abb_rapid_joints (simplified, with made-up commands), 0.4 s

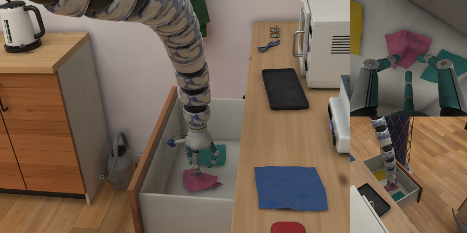R joints -4 23 -13 -9 -17 -12 4, 656 71 698, 0 0 -100, 79 62 0, 44, tips 0 -30 147, 26 15 147, -26 15 147. Torso joints 784. Camera -9 -840 1557, 47 73 -50, 81 -58 -8
MoveAbsJ [-3.9,22.5,-12.7,-9.1,-16.9,-11.5,3.5], v10, fine, tool0;
g_MoveTo 43.7;
Set_thumb [0.0,-29.8,146.7];
Set_index [25.8,15.1,146.5];
Set_middle [-25.8,15.1,146.5];
Set_torso [783.6];

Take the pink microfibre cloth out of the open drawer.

MoveAbsJ [-5.4,19.6,-11.1,-5.4,-18.3,-13.4,2.3], v80, fine, tool0;
g_MoveTo 44.0;
Set_thumb [0.0,-29.7,146.7];
Set_index [26.0,15.3,146.6];
Set_middle [-26.1,15.3,146.6];
